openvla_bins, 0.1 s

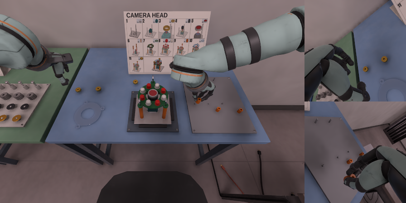R 178 -13 484, 0 58 82, 96 -23 16, 6, tips 13 28 104, 19 44 104, 5 50 106. L -284 -82 431, 0 58 82, 35 77 -54, 25, tips 13 -13 91, 13 -66 91, 5 -36 63. Base. Head 0 48. Camera 508, 0 -57 -82

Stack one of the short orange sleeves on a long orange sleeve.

112 118 128 129 126 126 0 128 128 128 128 128 128 128 128 128 128 128 128 128 128 128 80 128 128 128 128 128 128 128 128 128 128 128 128 128 128
